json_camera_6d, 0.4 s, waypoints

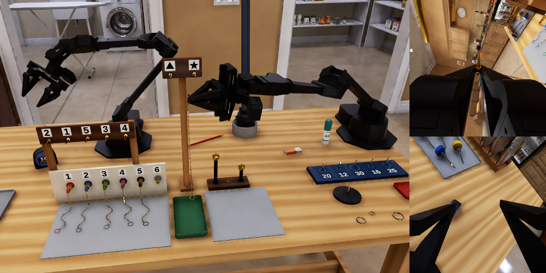R -561 -123 1100, -54 84 -1, -82 -52 24, 66. L -29 -87 813, -87 25 -42, -7 78 62, 6. Camera 1477, -1 -87 -49
{"right": {"position": [-0.561, -0.123, 1.100], "rotation": [-0.195, -0.132, -0.972, -0.820, -0.521, 0.236], "gripper": 0.066}, "left": {"position": [-0.029, -0.087, 0.813], "rotation": [-0.486, -0.572, 0.661, -0.074, 0.781, 0.620], "gripper": 0.006}}

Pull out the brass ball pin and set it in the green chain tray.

{"right": {"position": [-0.561, -0.123, 1.100], "rotation": [-0.195, -0.132, -0.972, -0.820, -0.522, 0.236], "gripper": 0.066}, "left": {"position": [-0.033, 0.061, 0.872], "rotation": [-0.507, -0.555, 0.659, 0.178, 0.681, 0.710], "gripper": 0.001}}
